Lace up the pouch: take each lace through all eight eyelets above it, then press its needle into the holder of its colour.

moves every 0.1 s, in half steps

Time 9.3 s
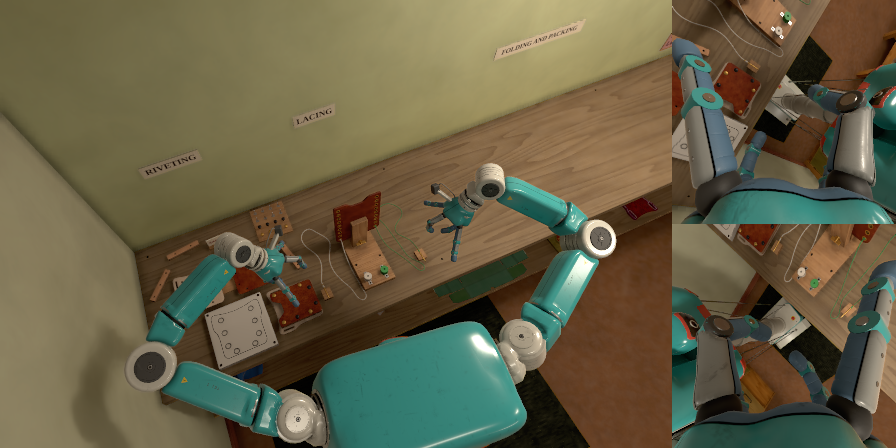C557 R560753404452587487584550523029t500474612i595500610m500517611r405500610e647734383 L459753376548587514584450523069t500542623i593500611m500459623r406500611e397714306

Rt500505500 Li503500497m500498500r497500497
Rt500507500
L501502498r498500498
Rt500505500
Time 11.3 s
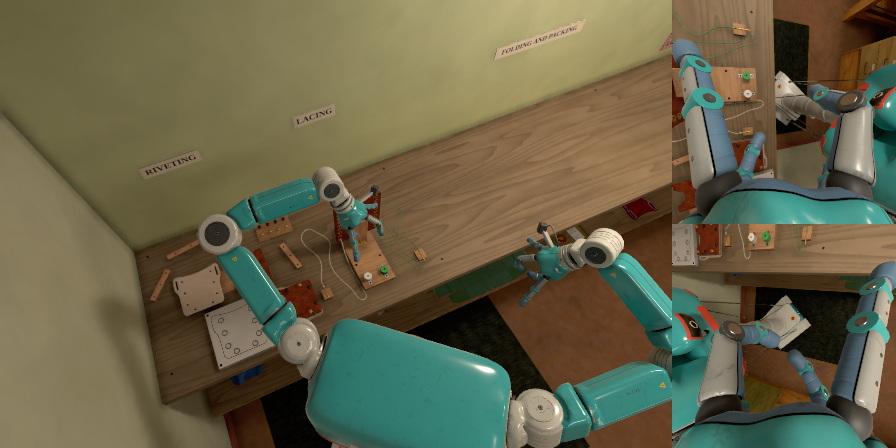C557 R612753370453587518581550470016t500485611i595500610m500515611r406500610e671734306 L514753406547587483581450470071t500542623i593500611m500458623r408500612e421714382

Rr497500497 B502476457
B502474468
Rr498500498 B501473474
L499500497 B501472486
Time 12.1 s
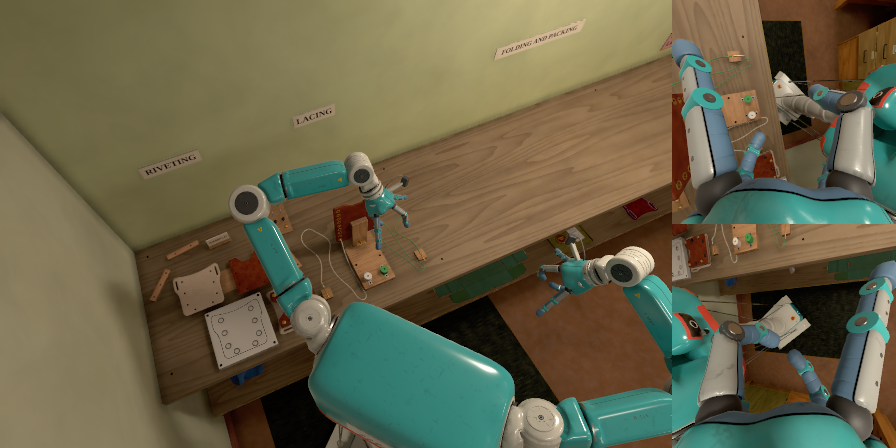C557 R624753366456587524577550460016t500485611i595500610m500515611r406500611e673734291 L531753415544587478577450459071t500542623i593500611m500458623r408500612e438714406

B549473520
R501504507 B553474521
B551475521
L497500492500500500500 B544475522
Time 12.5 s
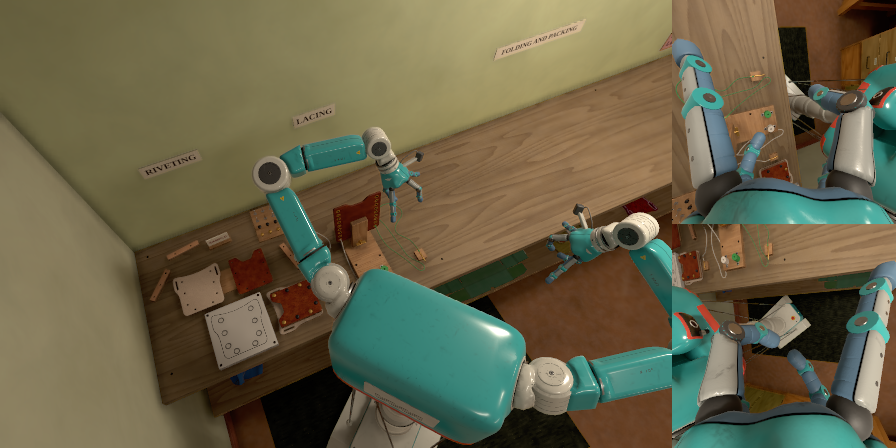C557 R636753388456587523577550459016t500485611i595500610m500515611r406500611e683734310 L543753437544587477576450459071t500542623i593500611m500458623r408500612e449714426

B532475522
B517476523
B506475527
B502476529
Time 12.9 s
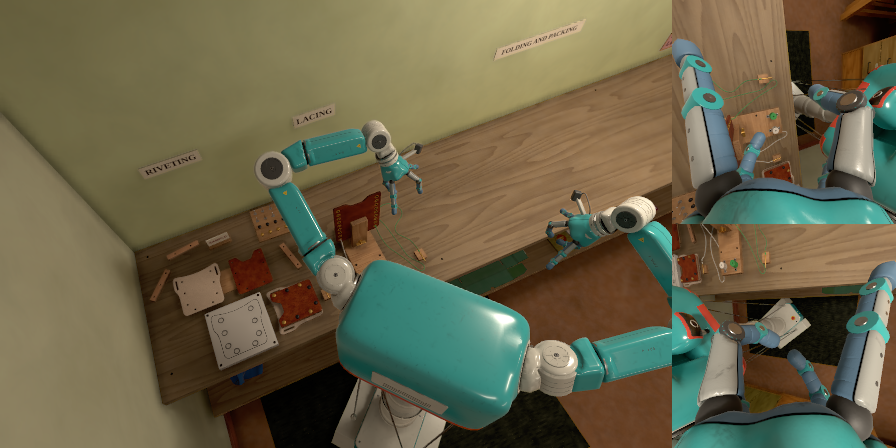C557 R636753396455587522578550463016t500485611i595500610m500515611r406500611e688734322 L541753441545587479578450463071t500542623i593500611m500458623r408500612e450714430

B501478525
B502478535
B503479546
R497502501 L496502498 B503480556
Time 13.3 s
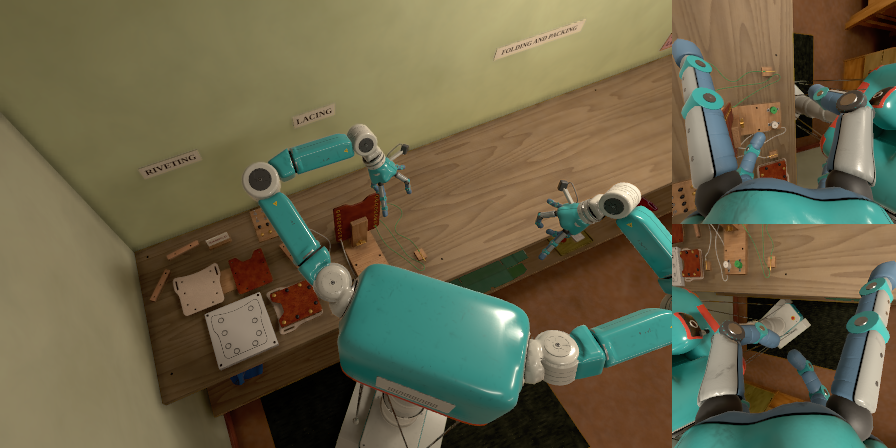C557 R630753405453587517582550471016t500485611i595500610m500515611r406500611e689734335 L532753441547587483582450471071t500542623i593500611m500458623r408500612e443714421

B504482563
B505484568
B505486577
L498502499 B506487584
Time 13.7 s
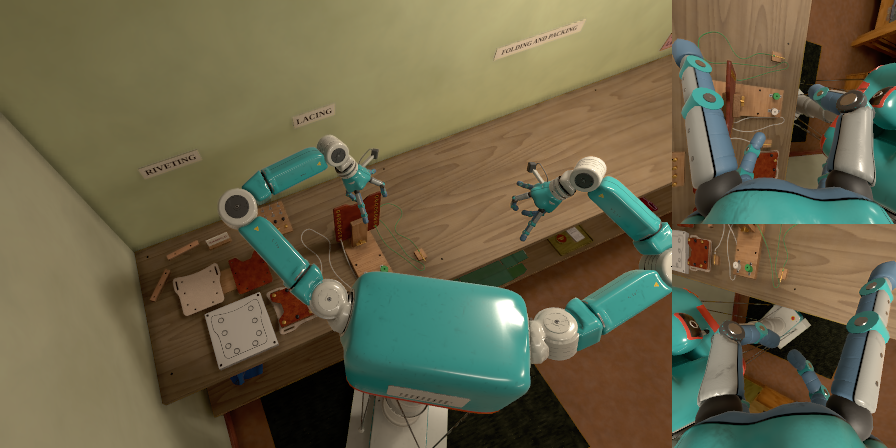C557 R616753421451587508586550487016t500485611i595500610m500515611r406500611e688735363 L513753436549587493586450487071t500542623i593500611m500458623r408500612e430715401

R496500498 B507490583
B508493583
B508495585
B509497584
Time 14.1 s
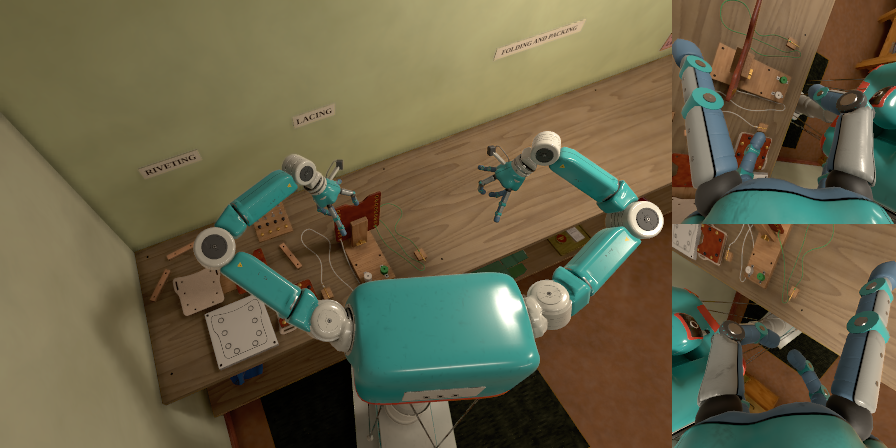C557 R599753435450587498587550505016t500485611i595500610m500515611r406500611e680734396 L494753428550587503587450505071t500542623i593500611m500458623r408500612e420715373

L498502499 B509499578
B509502573
B508503567
B507505558
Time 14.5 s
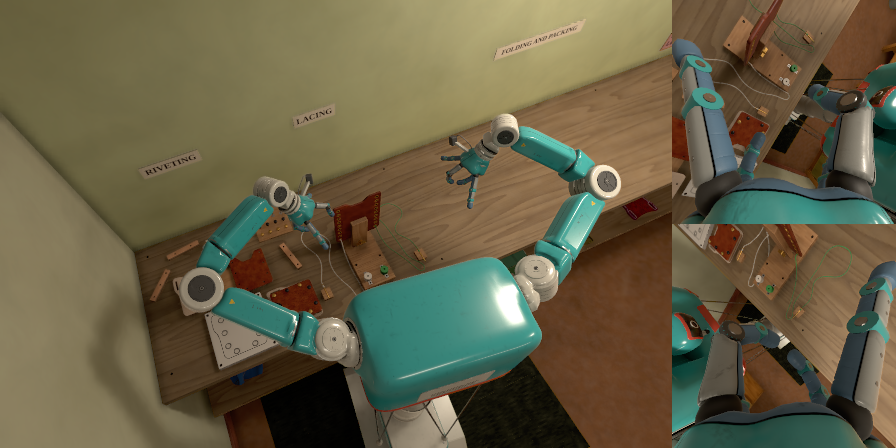C557 R575753447452587486583550525016t500485611i595500610m500515611r406500611e665734425 L475753416548587515583450525071t500542623i593500611m500458623r408500612e416715347

B506507547
B505509536
L501502503 B503511525
B502512515
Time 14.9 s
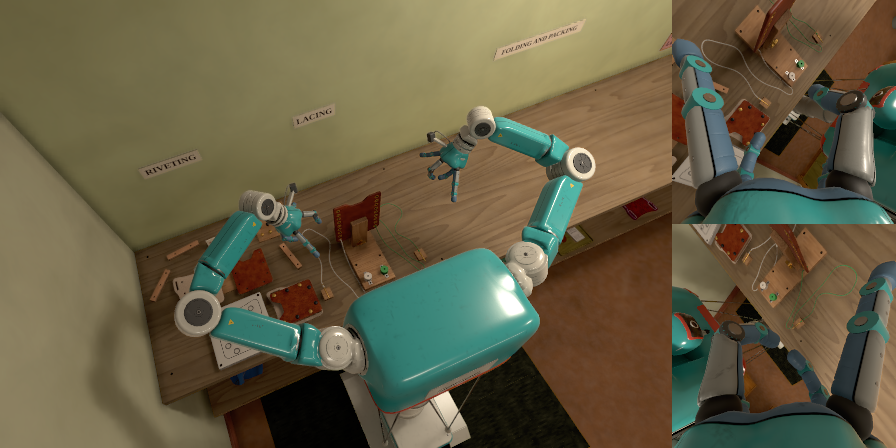C557 R564753451454587481580550534016t500485611i595500610m500515611r406500611e654734441 L468754410546587519580450534071t500542623i593500611m500458623r408500612e416715333

R506502496 L504500500 B501513507
hold
hold
hold
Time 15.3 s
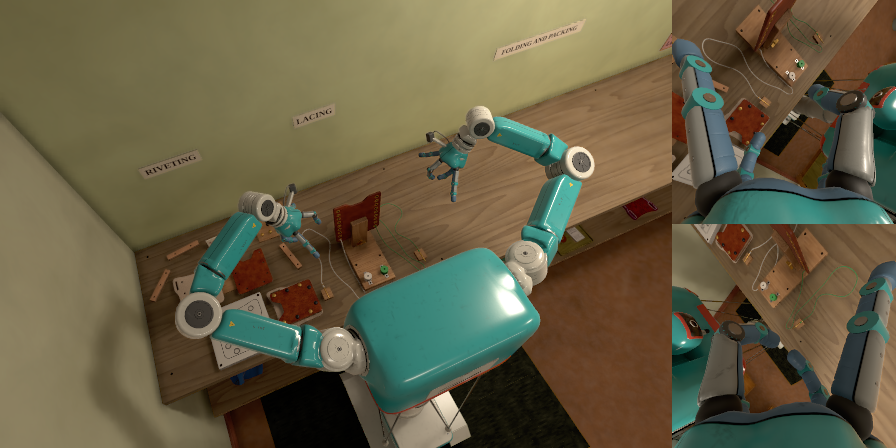C557 R564753451454587481580550535016t500485611i595500610m500515611r406500611e653734442 L468753409546587520580450534071t500542623i593500611m500458623r408500612e416715332

hold
R499516493502500496500 L505514498498500504500 B500500500
R499534487504500491500 L513532495496500509500
R495560481507502483500 L521558492493498517500
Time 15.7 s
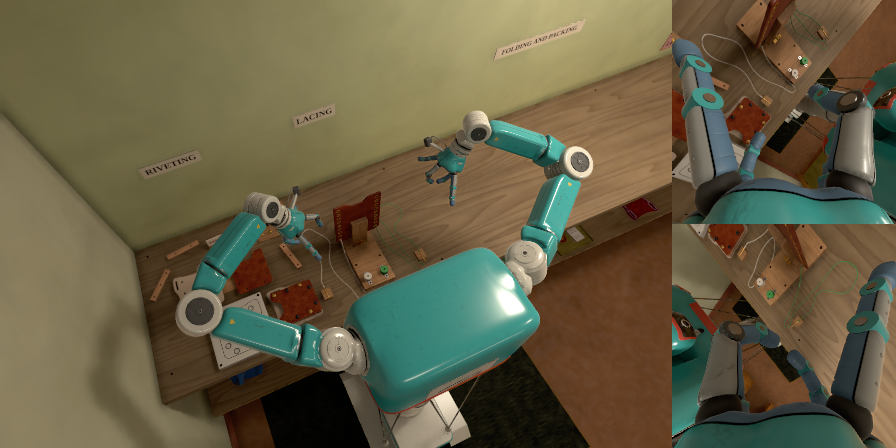C557 R564757450457588482581547535016t500485611i595500610m500515611r406500611e653735443 L469756409543588519581453535071t500542623i593500611m500458623r408500612e417714333

R493586475508502475500 L528582490490498524500
R491608470510500472500 L533604490486498527500
R491620470512502472500r498500498 L535616489486496527500e522496566
R491626470511502474500 L533622490489496526500
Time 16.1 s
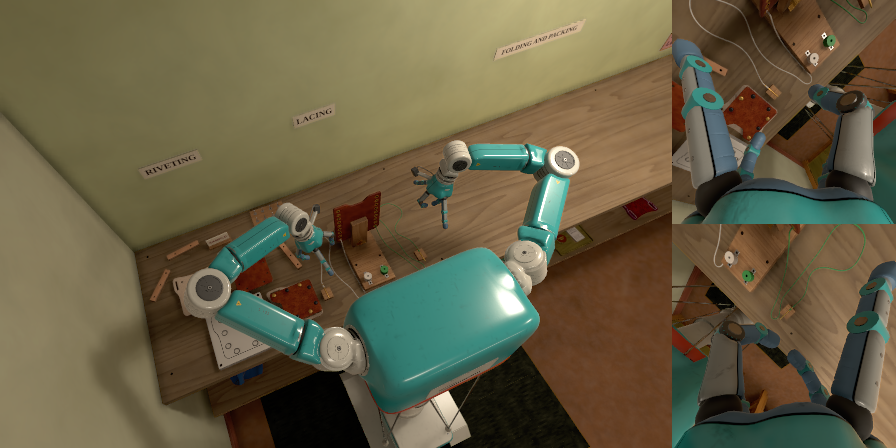C557 R562782443478597490590524537016t500485611i595500610m500515611r407500611e647740447 L476781407523597509588475541071t500542623i593500611m500458623r408500612e420714345

R492626473510502476500 L528622490492498525500
R494628478509500480500 L524624491490500522500
R495628482508500482500r498500498e457552518 L521624492492500518500e535532585
R496626485507500483500 L516622494494498515500
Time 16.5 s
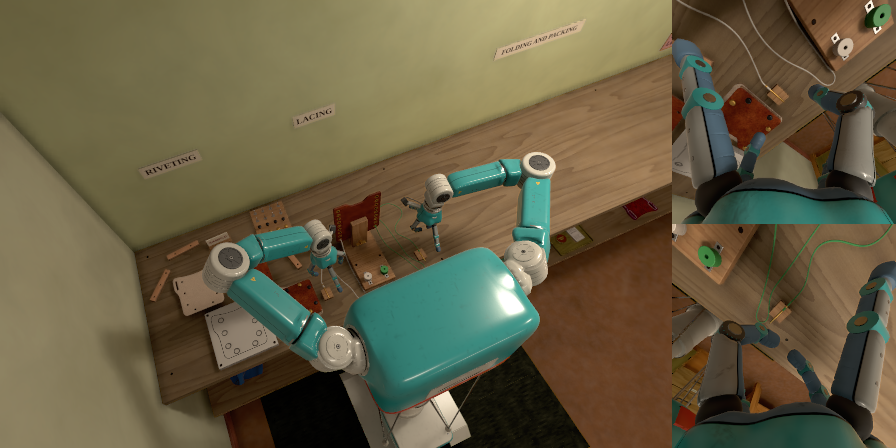C557 R561810439493600497592508538016t500485611i595500610m500515611r407500612e638751451 L481809406507600503590492543071t500542623i593500611m500458623r408500612e426720363

R497622488506500487500 L511618494496500514500
R496610489504500491500r498500498 L509608495498500510500
R499596493505500493500 L506592496497500507500
R500568496r498500498 L504566495e516536529
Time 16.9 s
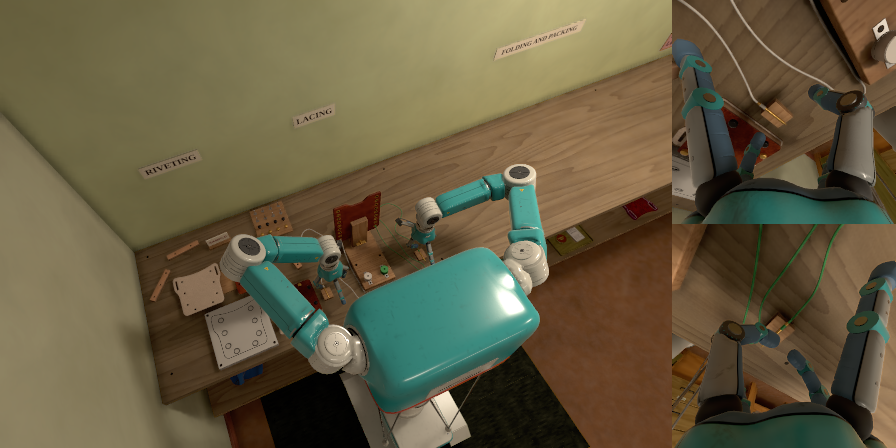C557 R561833437500600500592500538016t500485611i595500610m500515611r409500613e631765452 L482831405501600499590500543071t500542623i593500611m500458623r408500612e431733376

R499542497r498500498 L502540496
R499522497500500500500 L501520498
R501508498r497500497
hold
hold
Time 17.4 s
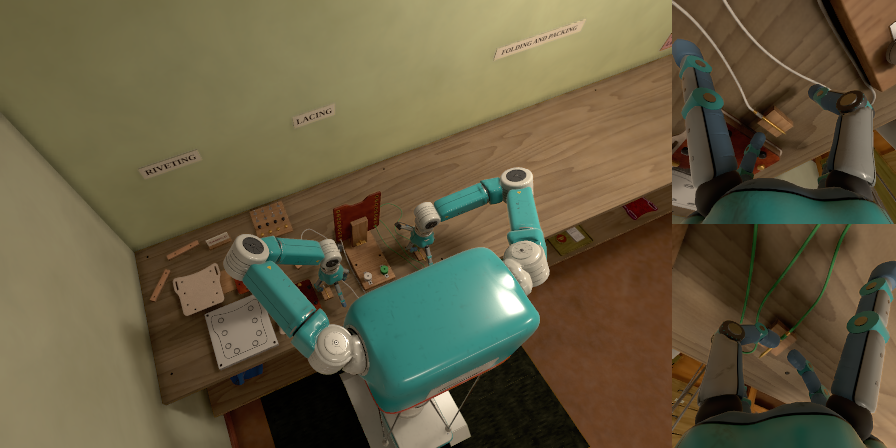C557 R561837437500600500593500538016t500485611i595500610m500515611r410500614e630768451 L482834405501600500590500543071t500542623i593500611m500458623r408500612e433736378

hold
hold
R500500500
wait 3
L501504498
L503508499501500503500
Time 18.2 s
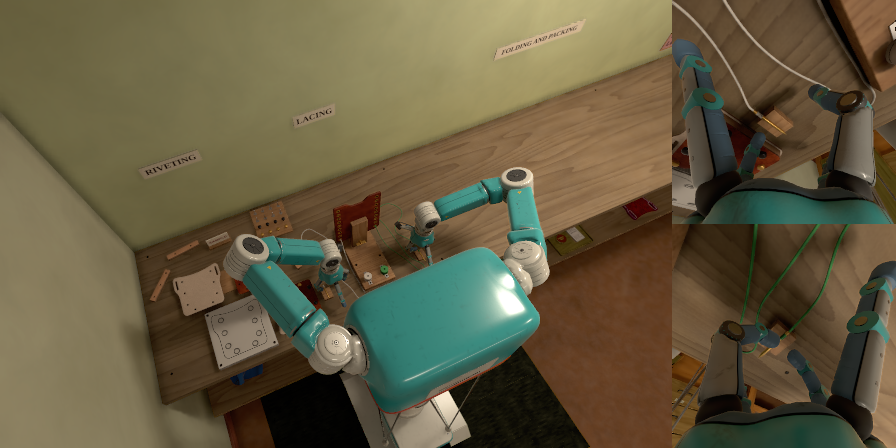C557 R561837437500600500593500538016t500485611i595500610m500515611r410500614e630768452 L482834405500600500590500543071t500542623i593500611m500458623r408500612e433736378

L503512499501502503500
L502512501
L502512501
L503512499
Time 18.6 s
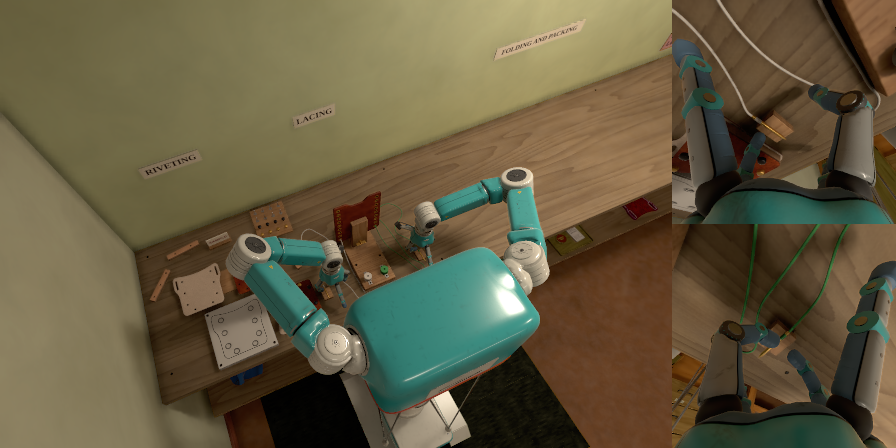C557 R561837437500600500593500538016t500485611i595500610m500515611r410500614e630768452 L483837406499600500591500542071t500542623i593500611m500458623r408500612e434738380

L501514498
L501514498
L501512498
L501502498
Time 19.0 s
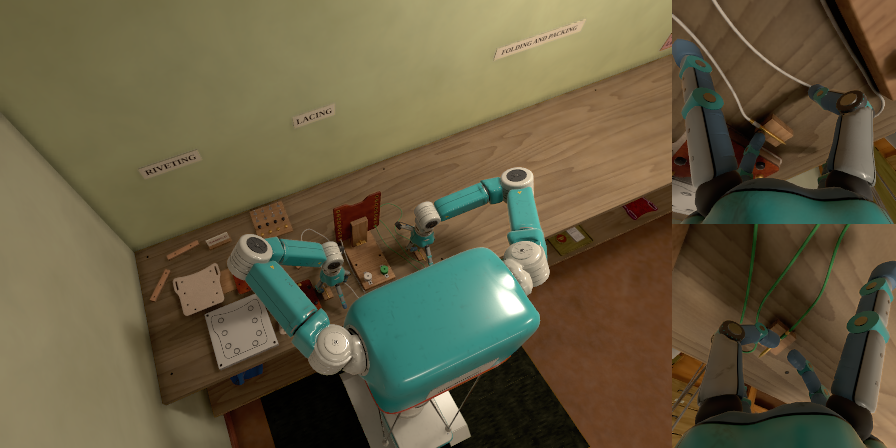C557 R561837437500600500593500538016t500485611i595500610m500515611r410500614e630768452 L483838406499600500591501542072t500542623i593500611m500457623r408500612e434739380

hold
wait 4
L501500498
hold
L504500502
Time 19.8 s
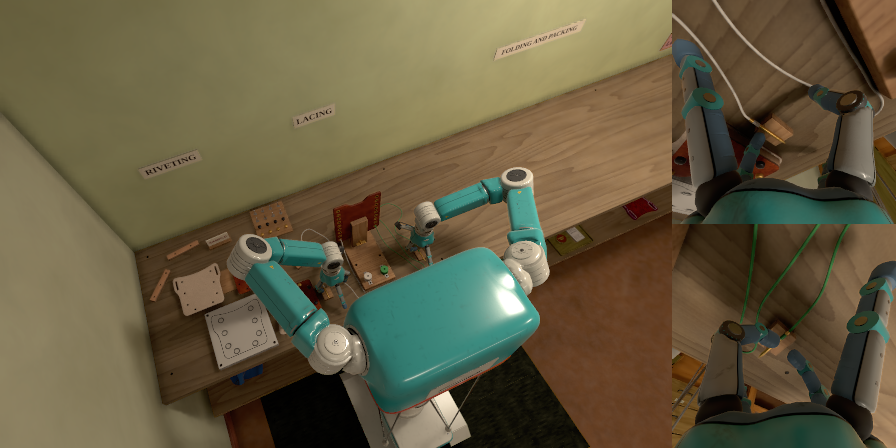C557 R561837437500600500593500538016t500485611i595500610m500515611r410500614e630768452 L483838405499600500591501542072t500542623i593500611m500457623r408500612e434739380

L509500504
L512500503
L512502503
L510502502
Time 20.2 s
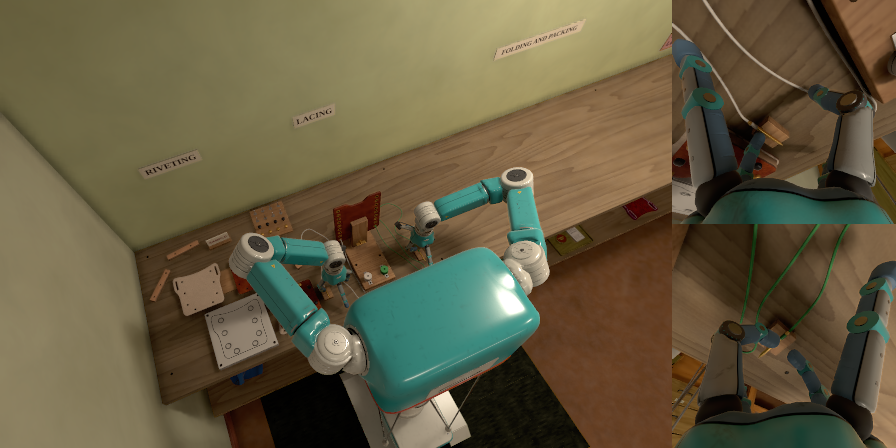C557 R561837437500600500593500538016t500485611i595500610m500515611r410500614e630768452 L484838406499600500591500542072t500542623i593500611m500457623r408500612e435739381

L508500501t500498498m500501500
L504494502t500495499i503500498m500509499r496500497
L500490500t500493499i501500499m500512499r498500498
L496492498t500493499i499500500m500512498r500500499
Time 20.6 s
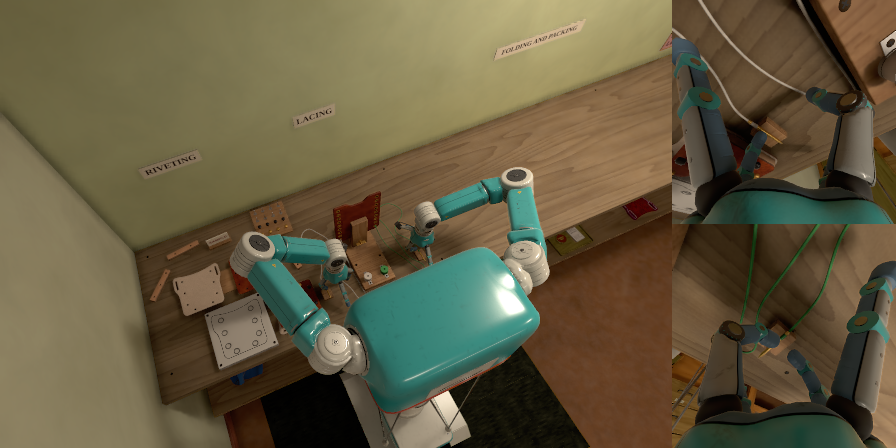C557 R561837437500600500593500538016t500485611i595500610m500515611r410500614e630768452 L486836407499600500591500542062t500538622i594500611m500463622r406500611e436738381

L494498498t500495499i498500502m500509498r502500502
L493502497t500501495i503500497m500497495r497500497
L491502496
L491502496t500501496m500495496
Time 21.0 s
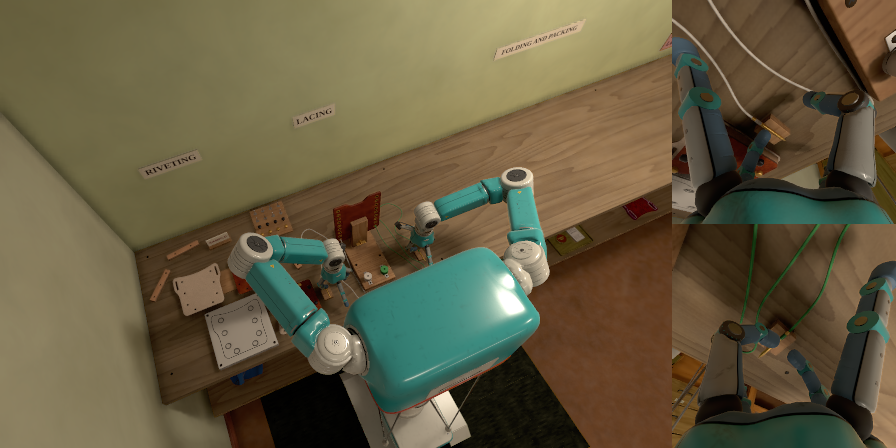C557 R561837437500600500593500538016t500485611i595500610m500515611r410500614e630768452 L484836407499600500591500542053t500535619i594500610m500468619r406500610e434738380

L493502497t500498496m500500495
L493502497m500503495
L493502497t500495495m500504495
L493502497t500493496m500505497
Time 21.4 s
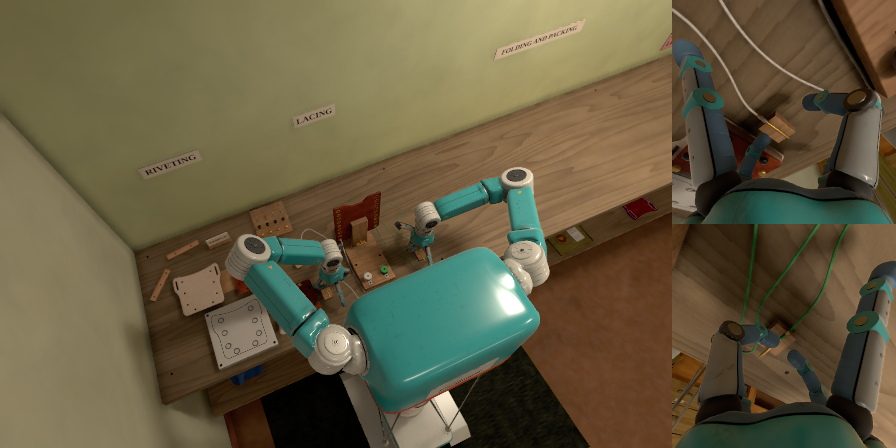C557 R561837437500600500593500538016t500485611i595500610m500515611r410500614e630768452 L482836406499600500591500542051t500533614i593500612m500468613r407500612e433738379

L492502499t500491497m500505498
L492502499m500505500
L492502499t500494500m500505500
L493502497t500496500m500505500
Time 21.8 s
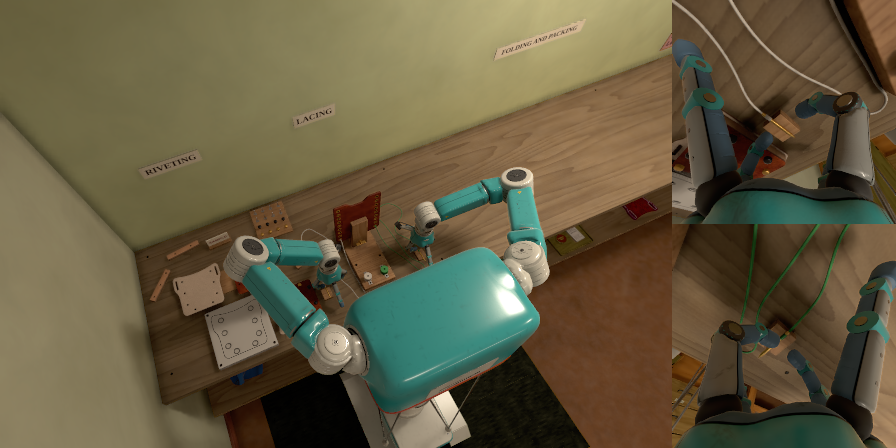C557 R561837437500600500593500538016t500485611i595500610m500515611r410500614e630768452 L480836406499600500591500542037t500524611i593500612m500473611r407500612e432738378

L493502497t500494500m500505500
L493502497t500496500m500505500
L492502499m500505500
L492502499t500498500m500505500
